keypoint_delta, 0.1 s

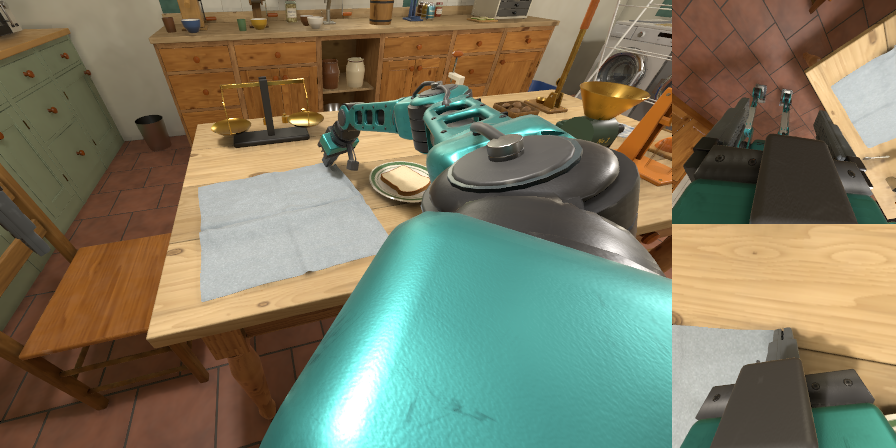R -25 428 767, -32 82 48, 83 0 56, 2. L -335 204 158, 0 100 0, 50 0 87, 94. Camera 447, 0 67 75, 100 0 0

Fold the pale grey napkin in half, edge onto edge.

R497490496503499503496499498 L500500500
